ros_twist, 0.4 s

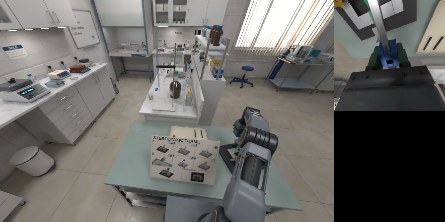R 616 -274 192, 0 0 -100, -16 99 0, 36. Base. Camera 25 177 830, 77 10 -63, 13 -99 0

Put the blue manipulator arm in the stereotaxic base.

twist: {linear: {x: -0.010, y: -0.070, z: -0.026}, angular: {x: 0.01, y: 0.00, z: 0.32}}
gripper: {position: 0.026}
cmd_vel: {linear: {x: 0.000, y: 0.000}, angular: {z: 0.000}}
